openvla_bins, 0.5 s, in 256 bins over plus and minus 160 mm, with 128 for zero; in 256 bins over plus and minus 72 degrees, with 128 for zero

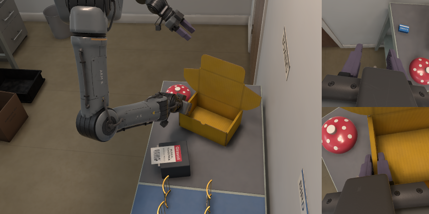R 109 0 1469, 42 8 91, 85 33 -42, 13. L 139 -350 1654, 77 60 22, -36 69 -62, 51. Base. Camera 1142, -9 -69 -72

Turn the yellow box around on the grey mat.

149 98 154 132 163 165 25 128 128 128 128 128 128 139 128 128 128
